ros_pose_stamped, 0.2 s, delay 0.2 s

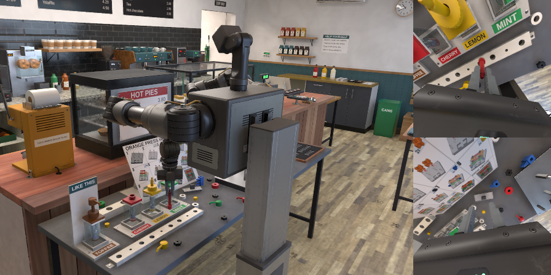R 581 -318 272, 0 1 -100, -42 -91 -1, 32. L 360 45 163, 0 -1 -100, -61 -79 0, 12. Base. Camera -676 1013 856, 62 -73 -29, -75 -66 3
right_pose: {position: {x: 0.5809, y: -0.3185, z: 0.2716}, orientation: {x: -0.976, y: 0.217, z: -0.001, w: 0.006}}
right_gripper: {position: 0.0321}
left_pose: {position: {x: 0.3600, y: 0.0445, z: 0.1632}, orientation: {x: 0.947, y: -0.322, z: 0.002, w: 0.003}}
left_gripper: {position: 0.0115}
base: {forward: 0.0000, left: 0.0000, turn_left: 0.000}

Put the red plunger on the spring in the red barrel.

right_pose: {position: {x: 0.5809, y: -0.3179, z: 0.2718}, orientation: {x: -0.976, y: 0.217, z: -0.001, w: 0.005}}
left_pose: {position: {x: 0.4108, y: 0.1048, z: 0.2301}, orientation: {x: 0.947, y: -0.322, z: 0.001, w: 0.002}}
left_gripper: {position: 0.0086}
